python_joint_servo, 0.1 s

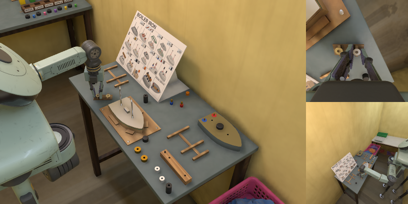R joints -101 100 84 99 80 95 -57, 551 398 28, 0 1 -100, -84 53 0, 20. Torso joints 605. Base. Camera 122 -726 1023, 41 62 -67, 83 -55 0
arm.servo_j([-1.761, 1.741, 1.461, 1.725, 1.393, 1.651, -0.986])
arm.gripper.move(0.020)
torso.move(0.605)
base.move(0.000, 0.000, 0.000)

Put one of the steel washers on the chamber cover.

arm.servo_j([-1.760, 1.748, 1.454, 1.720, 1.385, 1.657, -0.985])
arm.gripper.move(0.017)
